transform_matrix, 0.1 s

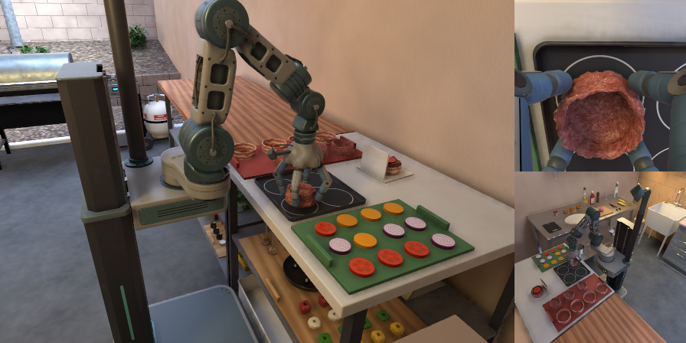R 351 -169 47, 0 0 -100, 70 72 0, 83, tips 0 -50 158, 50 0 158, 0 52 158, -51 0 157. Base. Camera -99 -903 527, 35 83 -44, 92 -39 1
matrix: -0.716 0.698 0.004 0.351 0.698 0.716 0.000 -0.169 -0.003 0.003 -1.000 0.047; gripper: 0.083; thumb: 0.000 -0.050 0.158; index: 0.050 0.000 0.158; middle: 0.000 0.052 0.158; ring: -0.051 0.000 0.157
base: 0.000 0.000 0.000

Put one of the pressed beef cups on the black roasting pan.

matrix: -0.716 0.698 0.003 0.350 0.698 0.716 0.000 -0.170 -0.002 0.002 -1.000 0.037; gripper: 0.068; thumb: 0.000 -0.046 0.156; index: 0.044 0.000 0.157; middle: -0.001 0.045 0.157; ring: -0.045 0.000 0.157
